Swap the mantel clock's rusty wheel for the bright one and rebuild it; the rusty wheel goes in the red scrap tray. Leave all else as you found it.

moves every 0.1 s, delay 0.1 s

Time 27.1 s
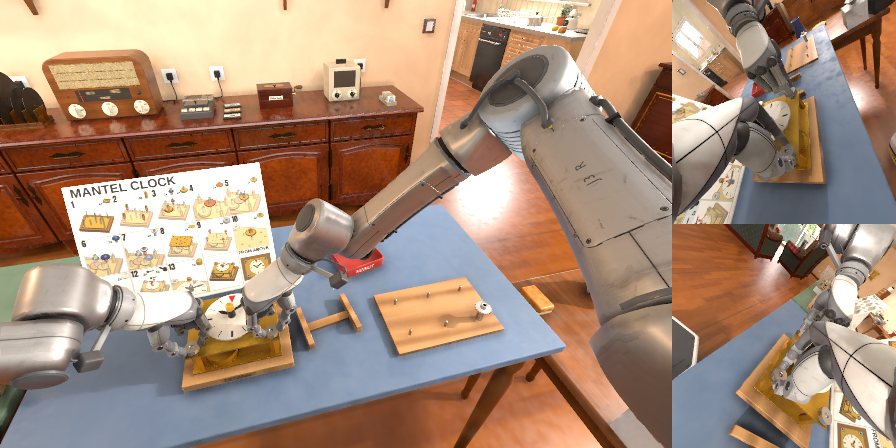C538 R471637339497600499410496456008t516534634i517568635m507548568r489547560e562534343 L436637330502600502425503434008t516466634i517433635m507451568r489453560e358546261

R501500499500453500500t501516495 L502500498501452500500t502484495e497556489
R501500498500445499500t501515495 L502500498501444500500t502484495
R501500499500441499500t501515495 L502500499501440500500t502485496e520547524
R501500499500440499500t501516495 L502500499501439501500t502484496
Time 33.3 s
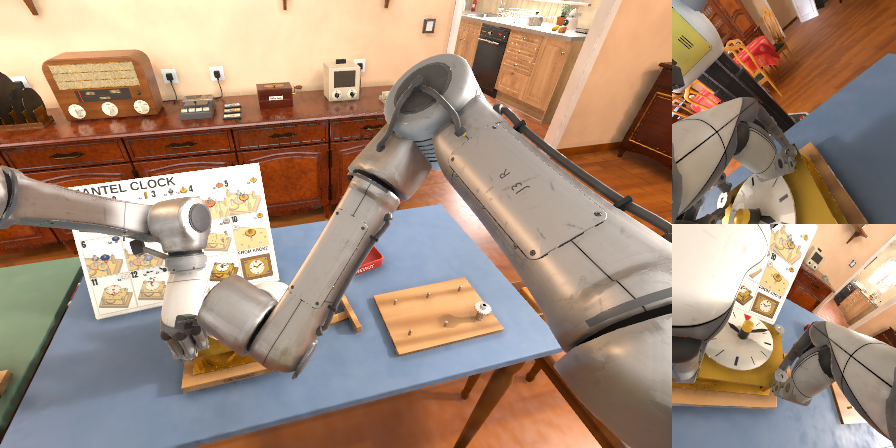C538 R471637339500600503504497600008t515532634i517566635m507547577r489544569e533536341 L437637330500600497475503597009t515468634i517434634m507452576r489457567e400537301

R501499499500439501500t501517495m500500497r500500497e555493505 L500499498500439499500t501484495m500500497r500499497
R501498499500438501500t501517495m500500497r500500497 L500499498500439499500t501484495m500500497r500499497
R502498499500438501500t501517495m500500497r500501497e553497500 L500499497501438499500t501484495m500500497r500499497
R502499500499438501500t501517495m500500497r500501497 L499499497501438499500t501483495m500500497r500499497
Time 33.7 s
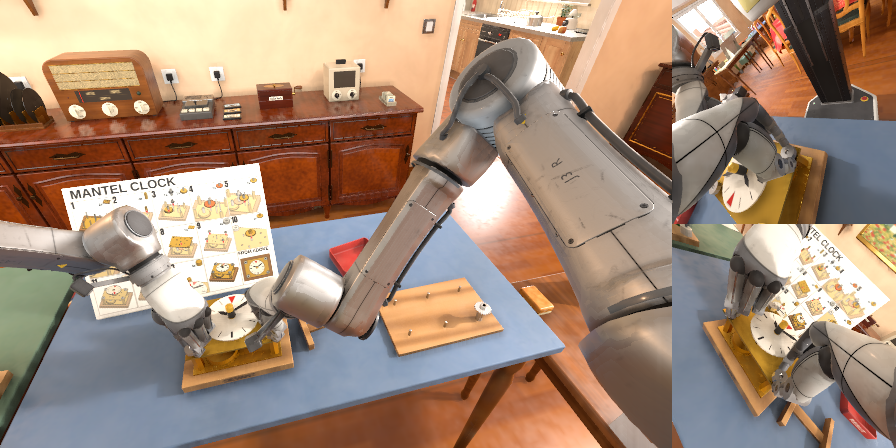C538 R471637339499600503427497568008t515532634i517565635m507547574r489544565e553532342 L437638330502600498411503545009t515469634i517435634m507452572r489456563e382538289

R502498500499438501500t501517495m500500497r500501497 L499499497501438499500t501483495m500500497
R502498500499438501500t501516495m500500497r500501497 L500499497501439498500t501484495m500499497r500499498
R502499501499438501500t501516495m500500497 L501499496501439498500t501485496r500498499
R501499501499438500500t501516496m500501498r500501499e479517505 L501499496501439499500t501484495
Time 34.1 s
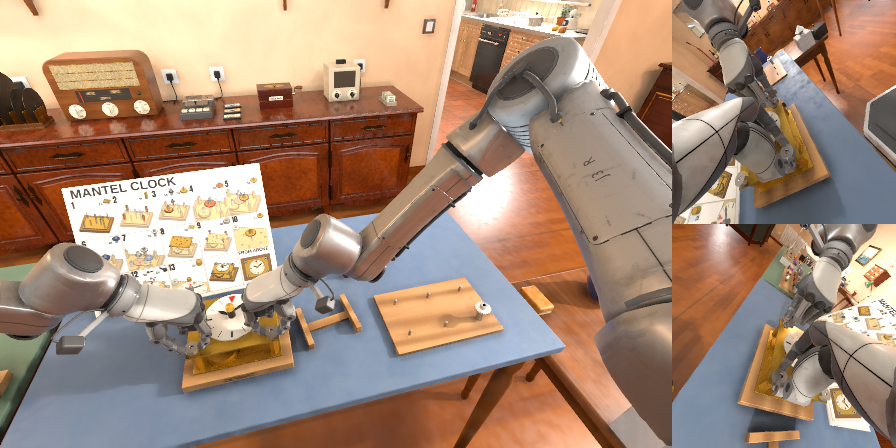C538 R471637339497600501401497486008t516532633i517566635m507547570r489545561e564532342 L437638331503600501409503460009t516468633i517434634m507452568r489454561e368534273

R501498501499439500500t501516496m500501498r500501499 L502498497501439499500t501485496e499497498
R501499501499439500500t501516496m500501499 L503498497501439499500t501486496e498517503
R500499501499439499500t501515496i502483495 L502499496500439500500t501485496
R500499501500439499500t501514496e436514495 L502499496499439501500t501484495i502513496
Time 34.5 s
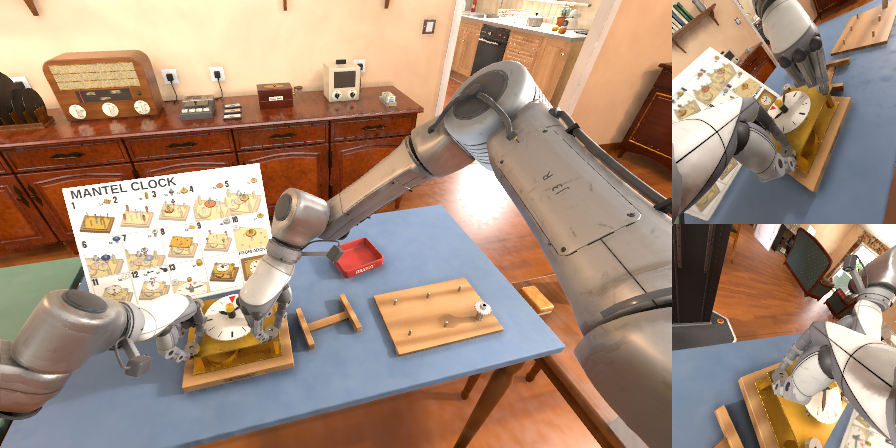C538 R471637339497600498447496415008t516533634i517567635m507548568r489546560e553538344 L436637331502600503472504404009t516467633i517433635m507451568r489453560e366534270

R500499500500439499500t501514495i503483494 L503499497500439502500t500486496
R500499500500439499500t501513496i503482494 L503499498500439502500t500487496i502516495
R500499500501442499500t501513496 L503499498500443502500t500488496i503516495e540516542
R500498500501463499500t501514496 L503499497500463502500t500487496
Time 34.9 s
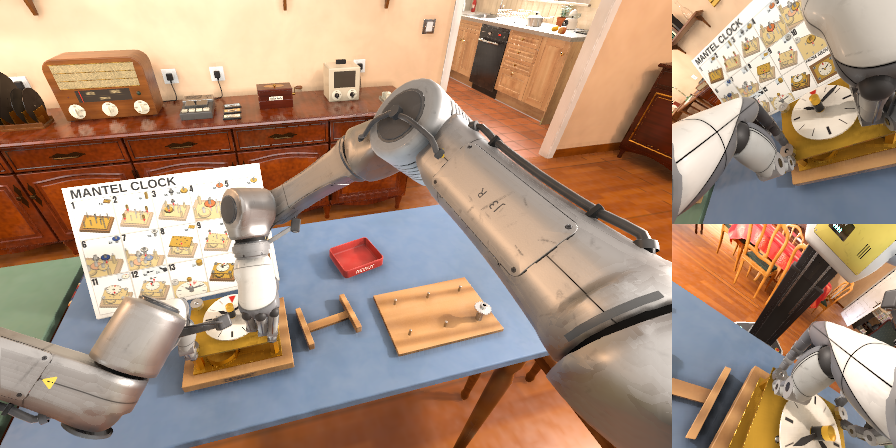C538 R471637339499600496531496405008t516534633i516567636m507548568r489546560e530542341 L436637330500600503556502417008t516466633i517432635m507451568r489453560e375542284

R500498500501485498500t501514496 Lt500487496
R500499500501497499500t501514496 Lt500488496i502515495
Rt501513496 Lt500488496
Rt500510497i502487496 Lt500491498i501512497
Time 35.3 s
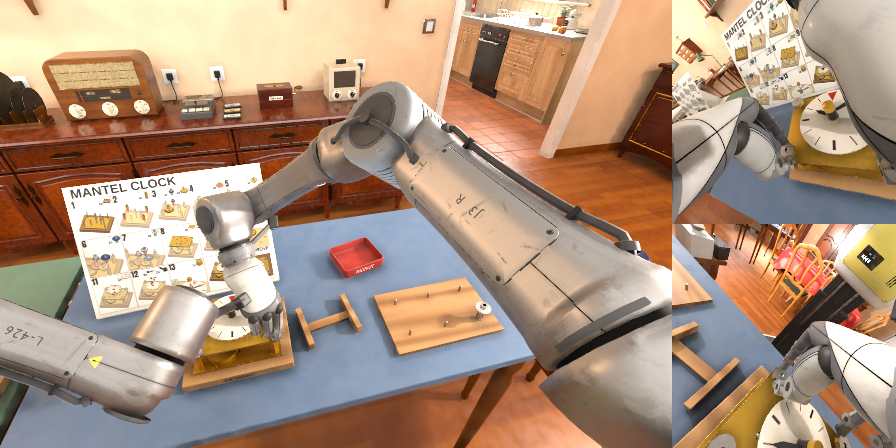C538 R471637339502600497552496415008t516534633i516567636m507548568r489546560e521542338 L436637330498600503572503431008t516466633i517432635m507451568r489453560e382544290

R500499500501499500500t500503499i501495499 L502499498500498501500t500497499i501504499
R500498500500502500500t500499500i500501500 L502498498500501501500t500501500i501500500
R501496500500522500500 L502496499499522500500e486492487
R501493500501546501500t500499500e537497512 L501494499499546500500t500501500i500500499e468485469
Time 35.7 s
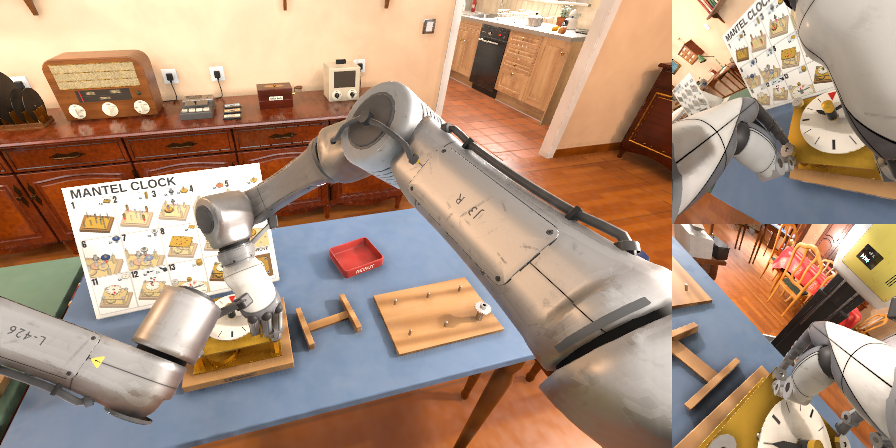C538 R471637339502600497549496413010t516533634i516570636m507548568r489546560e521542338 L437637330497600503570504429010t516466633i518429636m507451568r489453560e383544291

R501492499501559501500t500499500i500500499e552492514 L501493498500558500500t500502500e460482457
R501493499500562501500t500497500i500501499e559492512 L501493498501561499500t500503500i500498500e461484452
R502496499499562501500t499494500i500506499m500499503r500499503e561492508 L500496498500562499500t499504500i500497500e467485455
R502498500499563502500i500506500m500500505r500498506e559491504 L499498498500563499500t499504500i499496500m500501505r500502505e478486465
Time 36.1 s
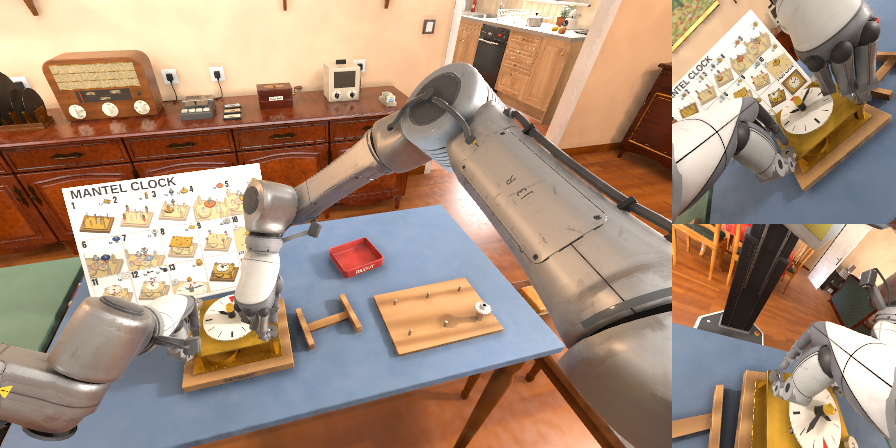C538 R471635339500600498470498405013t515531633i516571635m507548568r489546560e539538343 L437635330499600503497503400013t515469633i518429635m507451568r489453560e370537277

R502499500500562502500m500500506r500498508 L499498499500562499500t499503501i499497500m500501506r500503507
R502499499500562502500t500499501m499500507r500498507 L499498499500561498500t499502501m500500506r500503507
R501499499500562502500m499500506r500499505 L500498500500561498500t500502501m499500506r500501506
R501499499500562502500m500500502 L500498500499562499500m499500506e523493529
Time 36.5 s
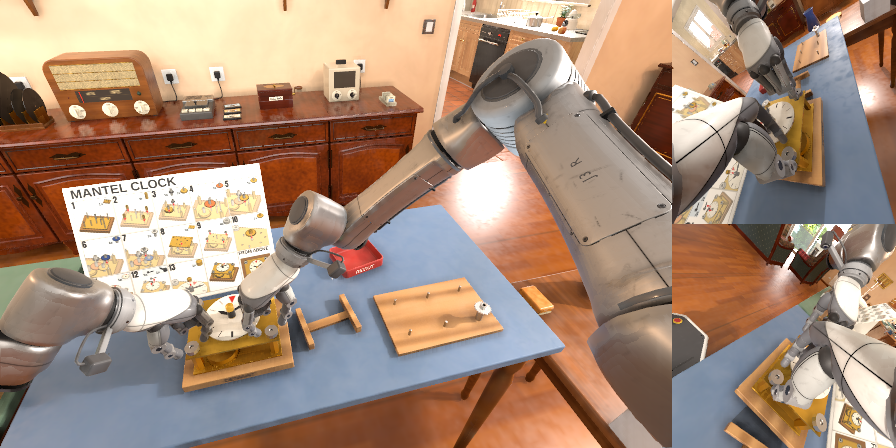C538 R471635339498600499407498463019t515526634i516576635m507548576r489543569e560532343 L437635330502600503421503439018t515473634i517425635m507452574r489456567e365531268

R501498499501562501500i500499500m500500502 L500498500499562499500m500501504r500500503e525505534
R501498499501562501500m500500502r500500501 L499499499499561500500m500500502e524519535
R501499498501562500500 L499500499499561500500m500500502
R501500498501562500500m500500502e457504502 L499500500498561501500e536523540
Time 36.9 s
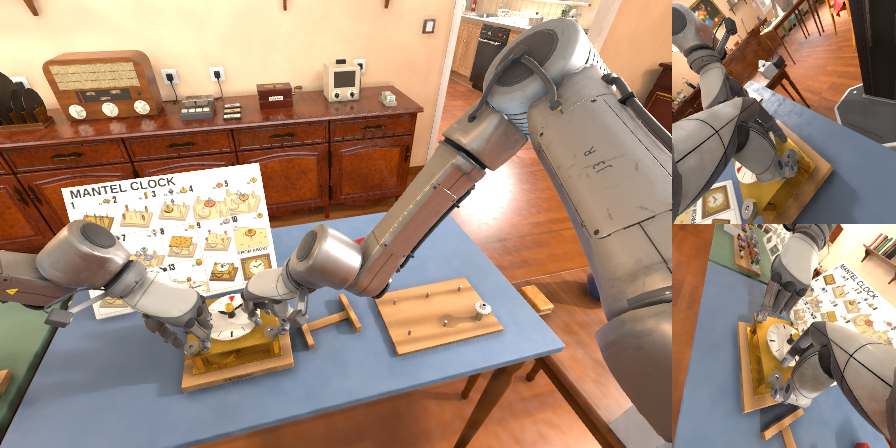C538 R471634340497600500413497548019t515526634i517576635m507547579r489543571e562528341 L437635330504600501402504522019t515474634i517425635m507453579r489456571e373531279

R501501498502562499500 L501501500498562501500
R501503498502562499500e439508497 L501503500499561502500
R501505498501562498500 L502504500500561502500
R501506497501557498500e446513492 L502505500500557502500
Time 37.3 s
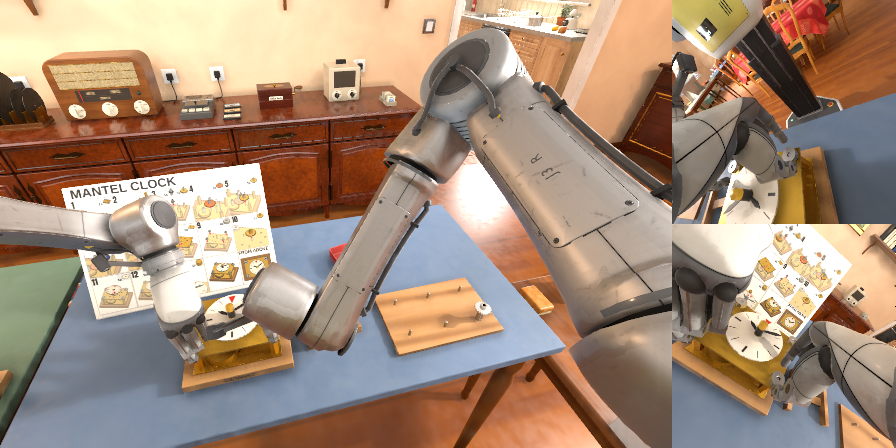C538 R471636340498600502482498598019t515526634i517576635m507547580r489543571e543530341 L436636330503600498454503589019t515474634i517425635m507453580r489456571e389538294

R501504496502537498500 L502503500499537502500
R500500497502515498500 L501500499499515502500
L501499499
hold
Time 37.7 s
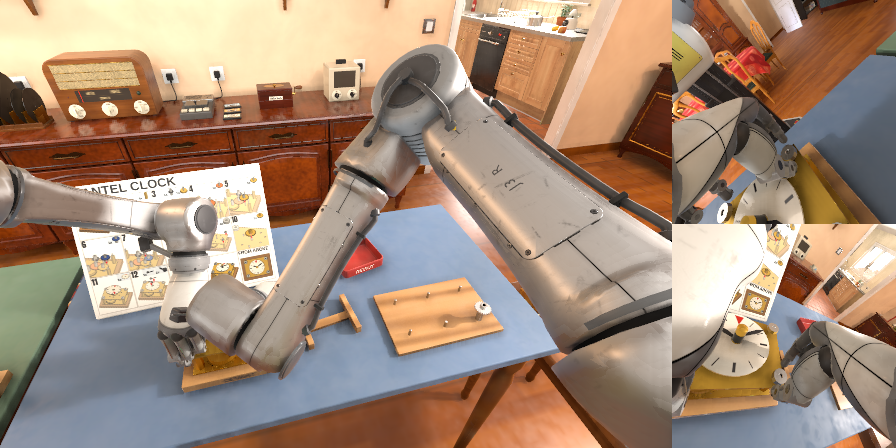C538 R471637339500600503526497596019t515526634i517576635m507547580r489543571e529533339 L437637330501600497496503600019t515474634i517425635m507453580r489456571e401538301

Rt500503500 Lt500497500
Rt501506500i500496500 L501499499500500500500t501494500i500504500
Ri500492500 Li500508500
Rt501505500i500496500 Lt501495500i500504500
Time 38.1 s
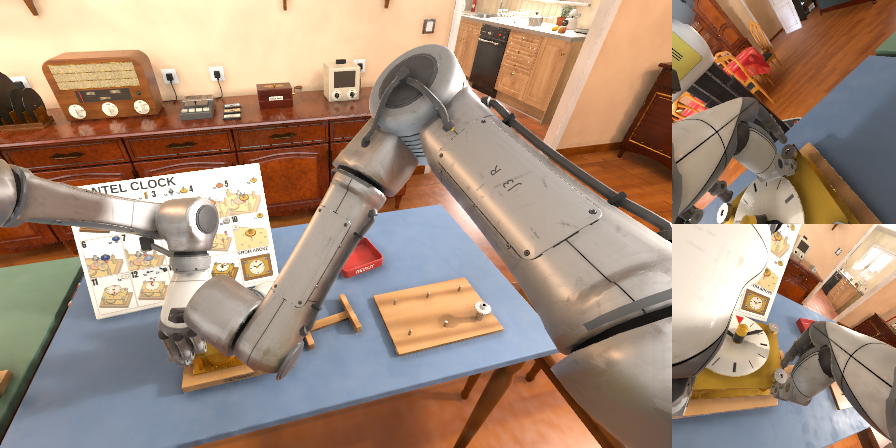C538 R471637339501600503526497596014t515530635i517574635m507547580r489543571e528533339 L437637330500600497497503600015t515471634i517426635m507453580r489456571e401538302

Rt500500499i500496500 Lt500500499i500504500
Rt500502499 Lt500498499i499501500
Rt501508498i501494498m500500499r500500499 Lt501492498i501506498m500500498r500500499
Rt501514496i501488496m500500496r500500497 Lt501485497i501512497m500500496r500500497
R501499500500496500500t502518495i502485495 L500499499500496500500t502481495i502515495
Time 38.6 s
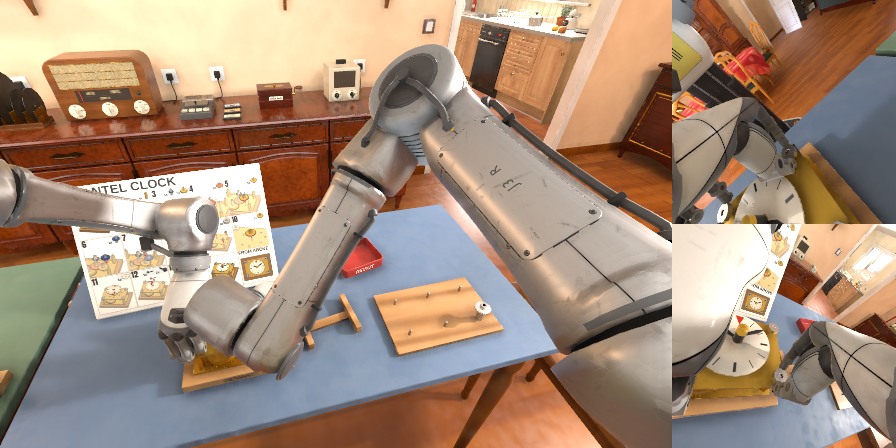C538 R471637339501600503526497597009t515532634i517568635m507547579r489543571e528533339 L437637330500600497497503600010t515470634i517433634m507453579r489456571e401538302

R501499500500476500500t502517495m500500497r500500497 L500499498500476500500t502482495m500500497r500500497
R501499500500454500500t501517495i502487496m500500497r500500497e538494508 L500499498500454500500t501482495i502513496m500500497r500500497
R501499500500441501500t501517495m500500497r500500497e551492508 L500499498500442500500t501481495m500500497r500500497
R501499500500438501500t501517495m500500497r500500497 L500499498500439499500t502481495m500500497r500500497
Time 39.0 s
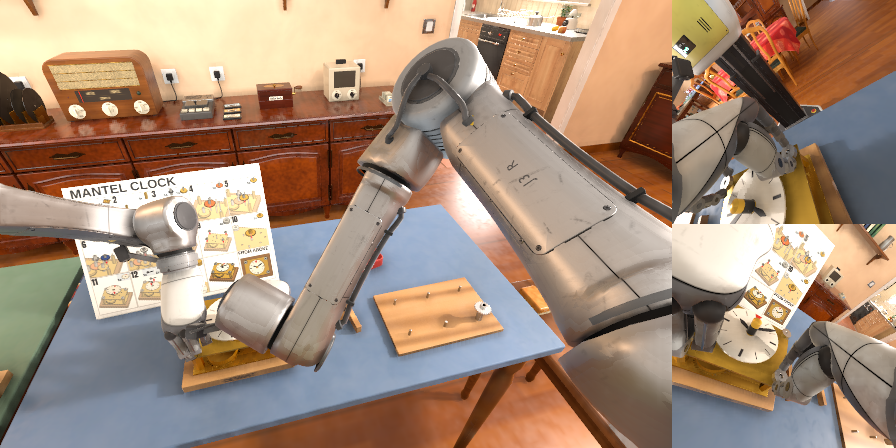C538 R471637339500600503483497599008t516532634i517566634m507548575r489543567e535532340 L437637330501600497455503589009t515469634i517435634m507453575r489456567e394539298

R501499500500438501500t501518495m500500497r500501497e558498504 L499499497500439499500t502481495m500500497r500499497
R501499500499438501500t501518495i502488496m500500497r500501497 L499499497501439499500t502481495m500500497r500499497
R501499500499438501500t501518495m500500497r500501497 L499500496501439499500t502481494m500500497r500499497e462492459
R502499500499438501500t501518494m500500497r500501498 L500499496501438498500t501481494m500500497
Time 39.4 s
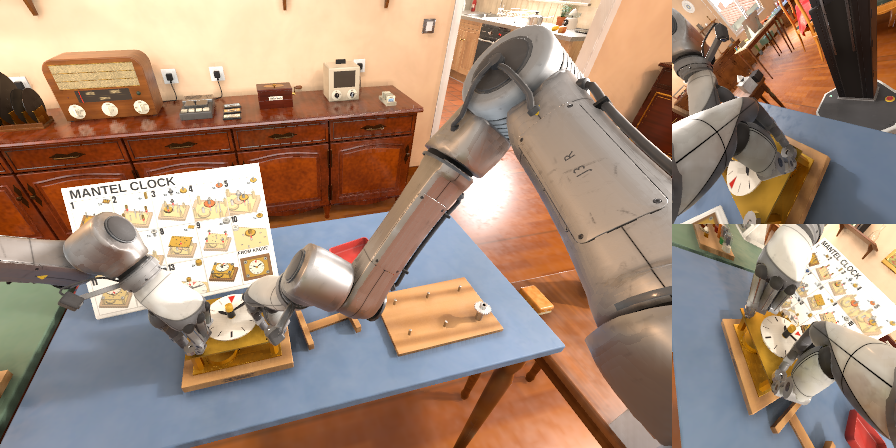C538 R471637339498600502413497550009t515532634i517566634m507548571r489544563e556529342 L437637330502600500403502524009t515469635i517435635m507452571r489455563e376538284

R502499500499438501500t502518494m500501497r500501498 L500499496500438498500t501481494m500499497r500499498
R501499501499439501500t501518494r500502499 L500499496500439499500t501482494
R501499501499439501500t501517495 L501499496501440499500t501482495i502514495r500498499
R501499501499439500500t501517495 L503499496501440499500t501483495
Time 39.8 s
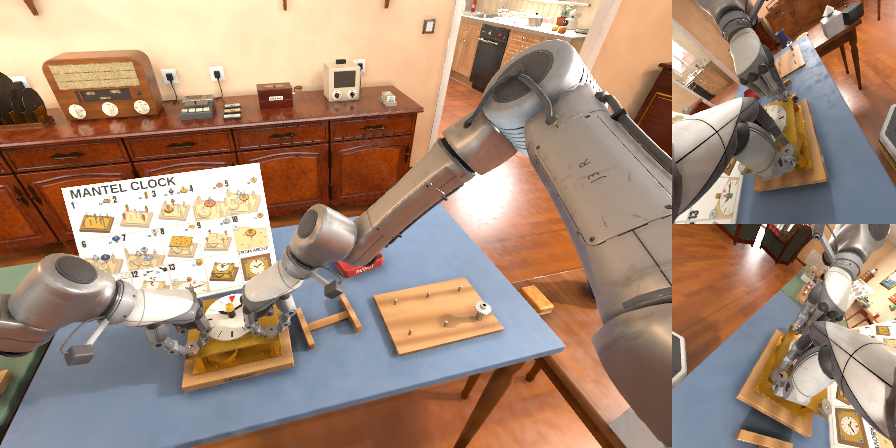C538 R471637339497600500406497465008t516533634i517567635m507549568r489546561e563533342 L436637331502600501419502441009t516467634i517433635m507451568r489454560e367532271

R500499501499439500500t501517495 L503499497501439499500t501484495e500511506
R500499500500438499500t501516495 L503499496500439500500t501483495
R500499500500438499500t500516495 L502499495500440501500t501483495
R500499500500438499500t500515495i502485495 L503499496500440502500t501484495e531516542
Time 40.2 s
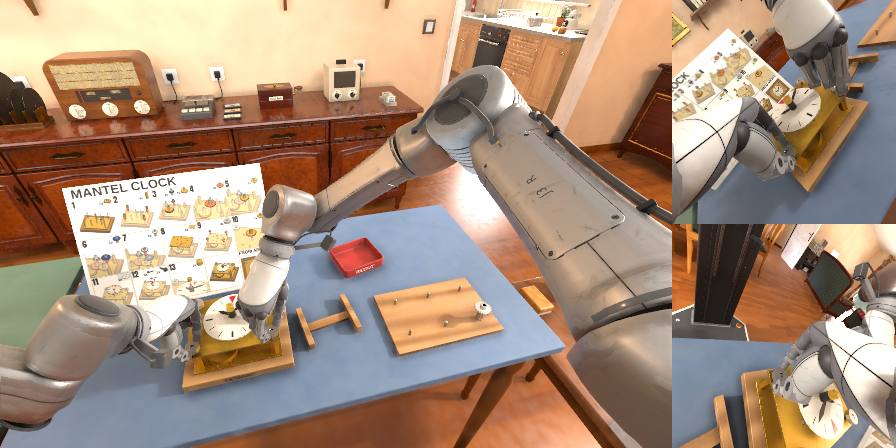C538 R471637339498600498467497406008t516534634i517568635m507549568r489547561e548539344 L436637331502600503493503400008t516467634i517433635m507451568r489453560e368534273

R500499500500439499500t500515495 L504499497500439502500t501485496e540514547
R500499499500443499500t500514496 L504499498500443502500t500486496i503517495e541512543
R500499499501463498500t500514496 L503499497500463502500t500486496i503516495e528508527
R500499499501485498500t500514496 L503499497t500486495i503517494
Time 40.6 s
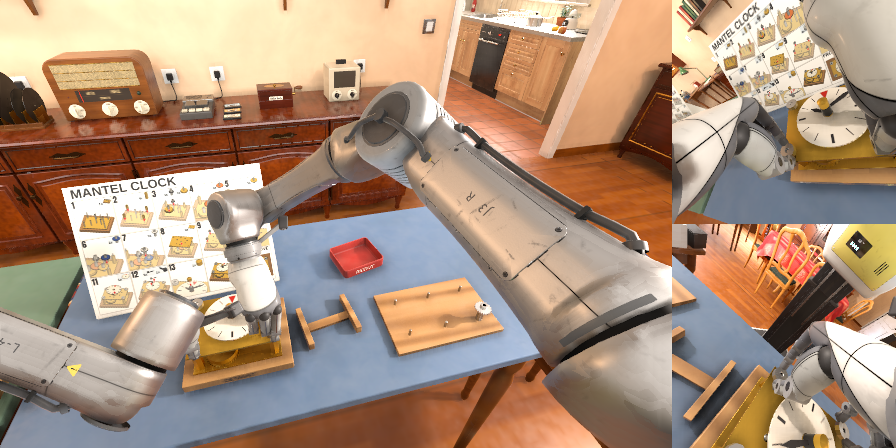C538 R471637339500600496546497411008t516534633i516568635m507549568r489547561e525542339 L436637330499600503567503426008t516466634i517432635m507451568r489453560e380540288

Rt500514496 Lt500487496
Rt500514496i503484495 Lt499487496i502517494
R501499499500499500500t500511497i502488497 Lt500490497i502513496
R501499499500498500500t500504499i501496499 L502499498500498501500t500497499i501504499
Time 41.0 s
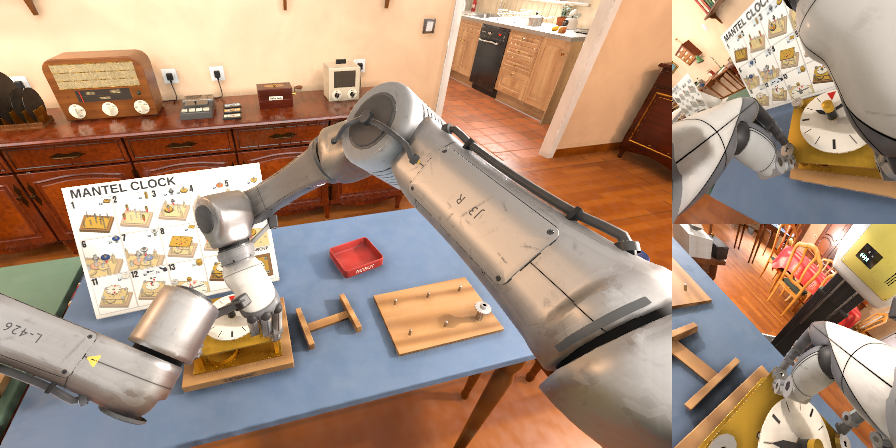C538 R471637339502600497551496414008t516535634i517568635m507549568r489547561e521542338 L436637330498600503571504430008t516465634i517431635m507451568r489453560e384541291

R501499499501501500500t500499500i499500500 L502499498500501500500t500501500i501500500
R501496499501522500500i500501500 L502496499499522500500i500499500
R501494499500546501500t500499500 L501493499499545500500t500501500e470486470
R502493500500559501500t500499500i500501500 L501492499500558500500t500501500e462485458
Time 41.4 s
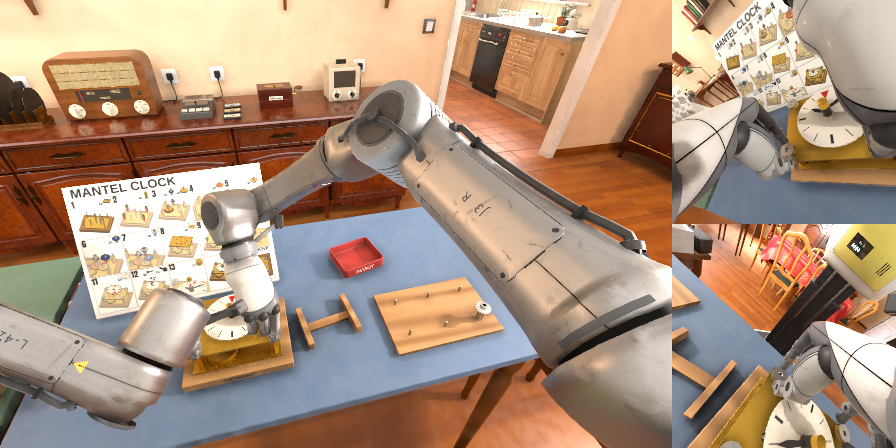C538 R471636339502600498534497406011t516533634i516571635m507549568r489547561e523542339 L437636330498600502557503418010t516466634i517429636m507451568r489453560e382540289

R503494500500562501500t500497500i500502500 L501493498501561499500t500503500i500498500e460485452
R502496499499562501500t500496500i500504500 L500496498501562499500t499506500i500496500m500501504r500502503e468488456
R502497499499562502500t499495500i500503500m500499505r500498504 L499498498500562499500t499506500m500501506r500503507e478488466
R502498500500562502500i500502500m500498508r500499506 L499499499500561499500i499498500m500500506r500503507
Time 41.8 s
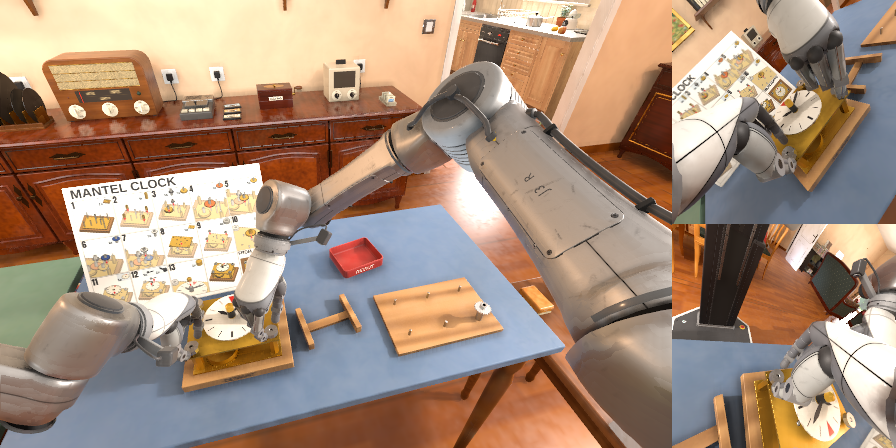C538 R471635339500600498450498414015t515530634i516573635m507549568r489546561e546538344 L437635330499600503475503403015t515471634i517426636m507452570r489454562e368534273

R502499500500562502500m500498508r500499506 L499499499500561499500m500500507r500501507
R502499499500562502500t500498500i500501500m500500507r500499506 L499499499499561499500
R502498498500562502500r500498505 L500498500499561499500m500501504r500500503e519497525
R501498498501562501500m500500502 L500498500499561499500t500501501m500500502e522509532
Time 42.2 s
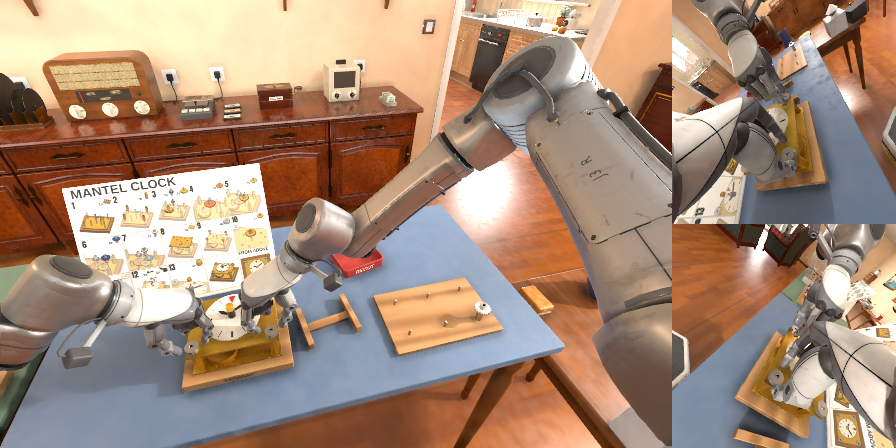C538 R471635340498600499401498484018t515527634i517575635m507547578r489544569e563532342 L437635330502600503410503457018t515473634i516425636m507453578r489456570e367529270

R501499498501562501500m499500502 L499499500498561500500m500500502e524518535
R500499499501561501500e475502502 L499499500498561500500e529525539
R501500499501562500500 L500500500498561501500
R503502498501562499500 L501501500499561501500
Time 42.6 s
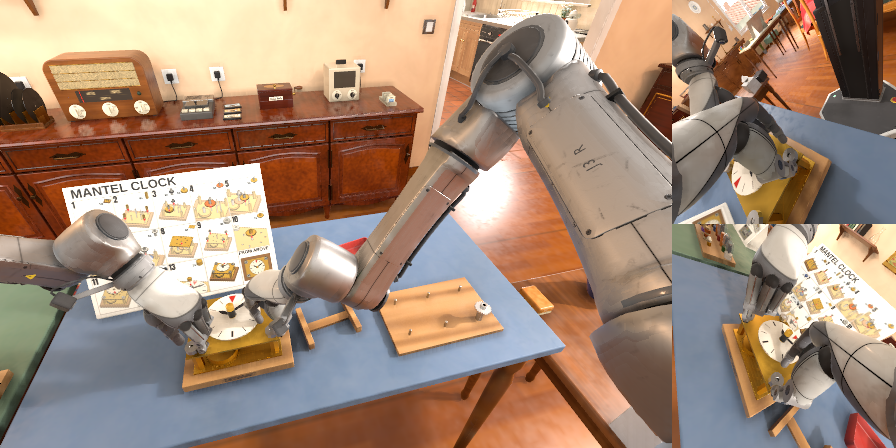C538 R471634340496600501425497566019t515526634i517576635m506547580r489543571e558527341 L437634330504600500409503542019t514474635i516425636m507453580r489456571e376534283

R502503497501561498500e443512498 L502503500499561501500
R501505497501561498500e439513494 L502505500499560501500
R500505497502557498500e444514492 L502505500499557502500
R501504497502537498500 L501503499499537502500
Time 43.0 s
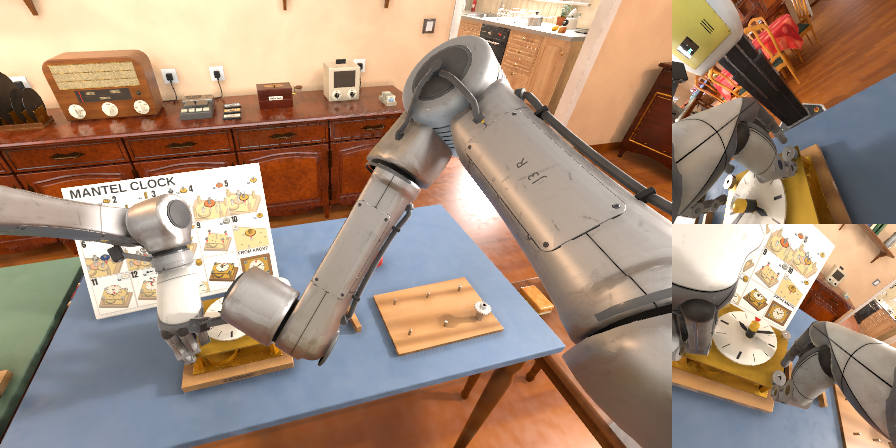C538 R471636340498600502503498600019t515526634i517576635m506547580r489543571e538532341 L436636330503600498473503596019t514474635i516425636m507453580r489456571e393538297

hold
hold
hold
hold
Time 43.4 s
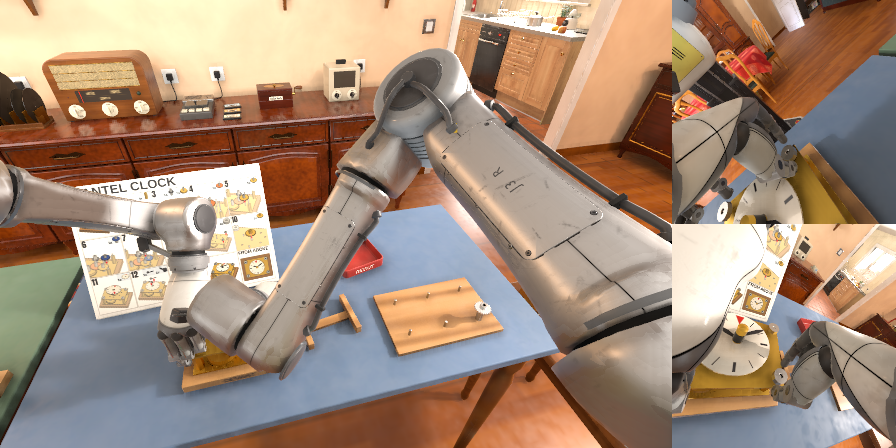C538 R471637339500600503525497597019t515526634i517576635m506547580r489543571e530534340 L436637330501600496495504600019t514474635i516425636m507453580r489456571e401538301

L501499500
R500499499500501500500t500502500i499497500 Lt501495500i500504500
Rt501506500i500496500 L501499499500501500500t501493500i500506500
Rt502509501i500495500 Li500506500
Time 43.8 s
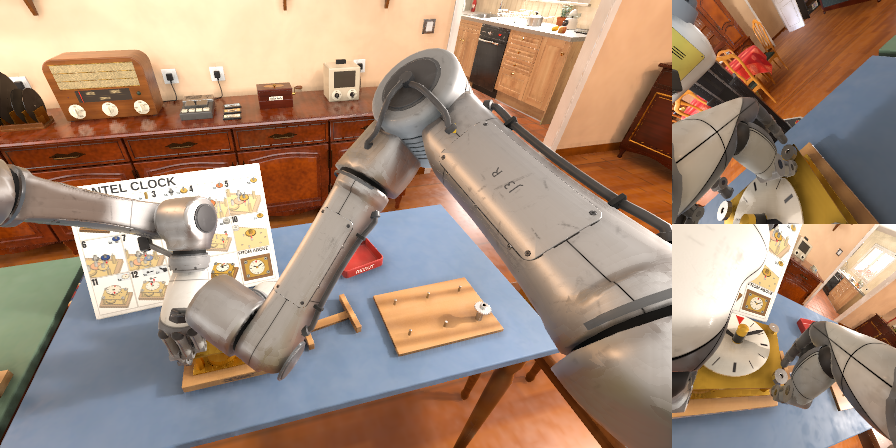C538 R471637339501600503526497597018t515527634i516575635m506547580r489543571e529534340 L437637330500600496494504600016t515472635i516426636m507453580r489456571e401538302

Rt500503501i500495500 Lt500499500i500506500
Rt500498500i500495500 Lt501495499i501504499
Rt500501499i500497500 Lt501489497i501508497m500500497r500500498
Rt501508498i500496498m500500499 Lt502482495i502513495r500500497
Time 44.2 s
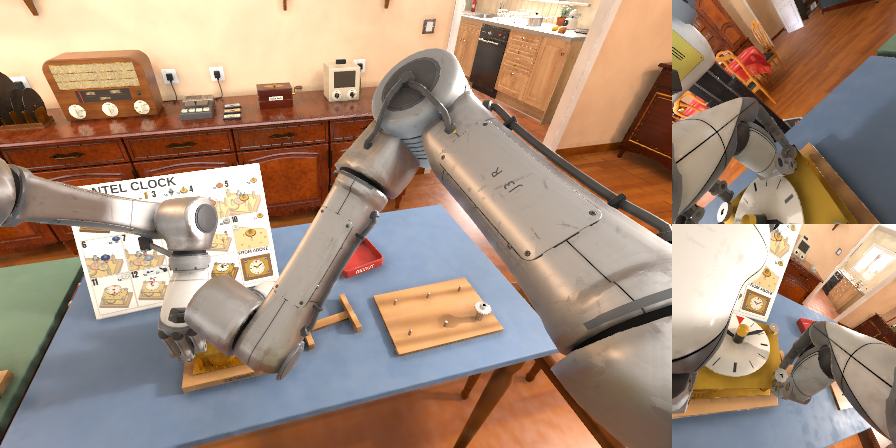C538 R471637339501600503526497597012t515530634i517569636m506547580r489543571e529534340 L437637330500600496495504600011t515470635i517433635m507453580r489456571e401538302

Rt501514497i501491497m500500497r500501497 Lt502482494i502513495m500500496r500500497
R501499499500487500500t502519495i502485495m500500496r500500497 L500498498501487500500t501482494i502514495m500500497r500500497
R501499500500463500500t502519495r500500497e528494506 L500499498501464500500t501482495m500500497r500500497e476505487
R501499500500446500500t501518495m500500497r500500497 L500499498500447500500t501482495m500500497r500500497
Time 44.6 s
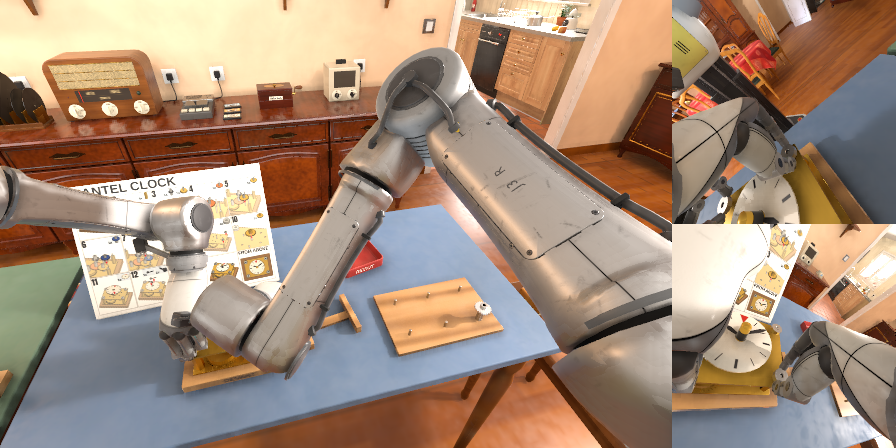C538 R471637339501600503513497599008t516533634i517567635m506547577r489544568e530534340 L437637330501600497483503598009t515468634i517434634m507453575r489456567e400538301

R501499500500440501500t501519495m500500497r500500497e554493507 L500498498500440500500t501482495i502513496m500500497r500499497
R501499500500439501500t501519495m500500497r500500497 L500499498500439499500t502481494m500500497r500499497
R502498500500438501500t501519494m500500497r500501497e556497502 L499499497500439498500t502481494m500500497r500499497
R502499500499438501500t502519494i502488496m500500497r500501497 L499498497501439498500t502481495m500500497r500499497
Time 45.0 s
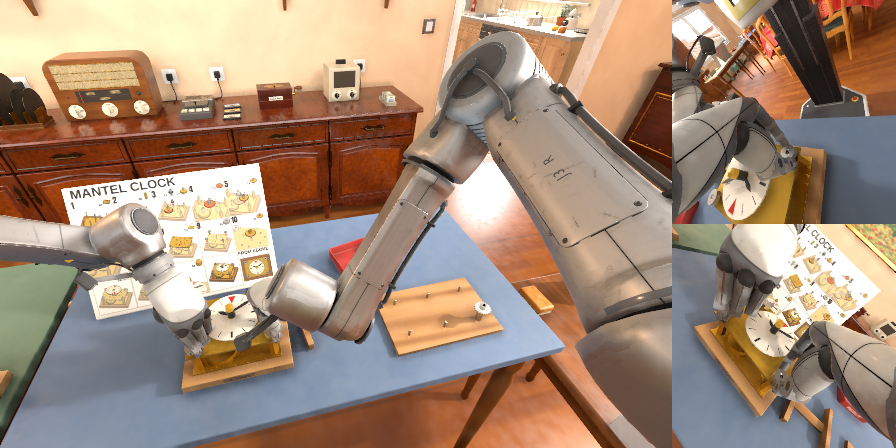C538 R471637339499600503434497575008t515532635i517566635m507547574r489544565e549531342 L437637330502600498415502553009t515469634i517435634m507452572r489455563e383538290

R502499500499438501500t502519494m500500497r500501497 L500499497501440499500t501481495m500500497
R501499501499438501500t501519494m500500497r500501498 L500499496501439499500t501482495m500499497r500499499
R501499501499439501500t501519494m500500497r500501498 L500499496501439499500t501482494
R501499501499439501500t501518494m500501498r500501499e490518504 L501499496501440498500t501482494
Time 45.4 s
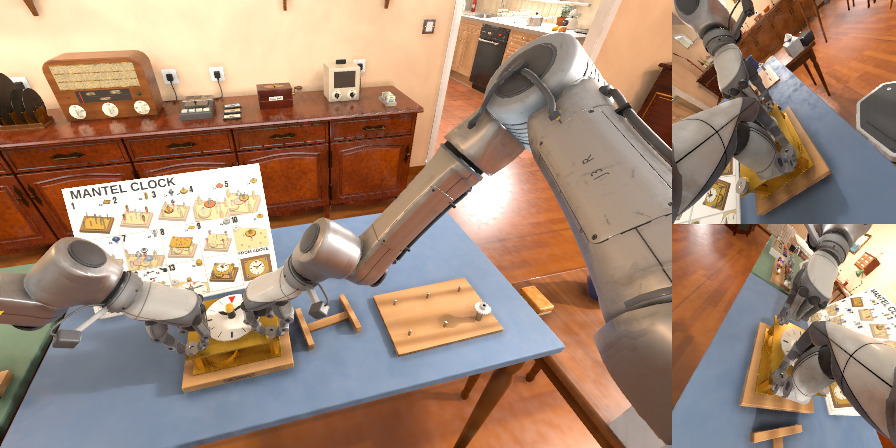C538 R471637339498600501400498497008t516533634i517567635m507547570r489545561e563531342 L436637331502600501405502470009t516468634i517434635m507452568r489454560e368535275

R501499501499439500500t501518494m500501498r500501499 L502498496501440499500t501483495i502515495
R501499501499439500500t501518495 L503498497501440499500t501483495e499505501
R500498501499439500500t501517495i502485495 L503498497501439500500t501484495e498523508
R499499500499439499500t501516495 L501499496500439500500t501482494i502514495
